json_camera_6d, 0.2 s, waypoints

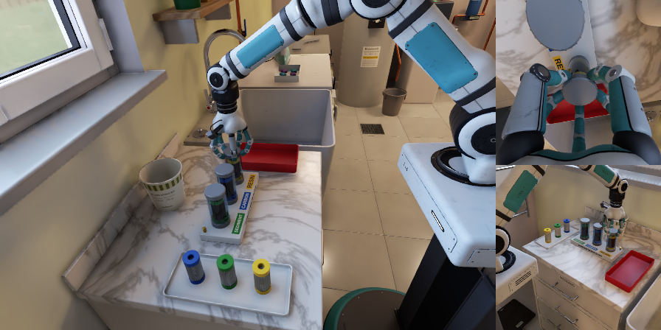R -49 -43 914, 8 80 59, -17 -57 80, 50, tips 0 -32 146, 33 -9 146, 22 27 146, -17 28 146, -29 -9 145. Base. Camera 650, -8 -81 -59
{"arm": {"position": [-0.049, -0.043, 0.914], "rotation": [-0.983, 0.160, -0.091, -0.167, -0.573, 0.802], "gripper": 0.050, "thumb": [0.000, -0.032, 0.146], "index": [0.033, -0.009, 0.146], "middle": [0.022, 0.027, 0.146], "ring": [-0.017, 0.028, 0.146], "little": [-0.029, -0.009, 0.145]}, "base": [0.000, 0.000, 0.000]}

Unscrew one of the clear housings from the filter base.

{"arm": {"position": [-0.050, -0.044, 0.913], "rotation": [-0.808, 0.395, -0.437, -0.584, -0.442, 0.681], "gripper": 0.035, "thumb": [0.000, 0.000, 0.127], "index": [-0.012, -0.002, 0.116], "middle": [-0.004, -0.012, 0.116], "ring": [0.008, -0.006, 0.118], "little": [0.007, 0.009, 0.118]}, "base": [0.000, 0.000, 0.000]}
